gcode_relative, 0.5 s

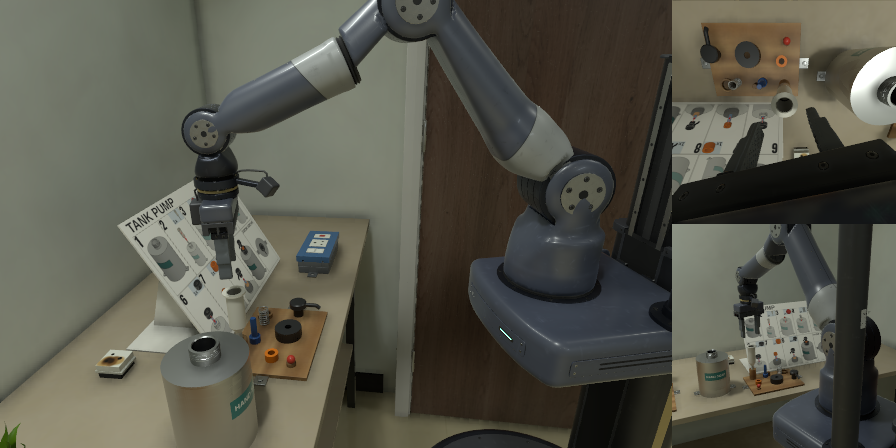R 606 -67 206, 0 0 -100, 0 100 0, 56. Base. Camera 507 616 532, -12 -92 -37, -99 14 -2

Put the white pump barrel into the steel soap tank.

G91 G1 X-3.6 Y0.7 Z-20.0
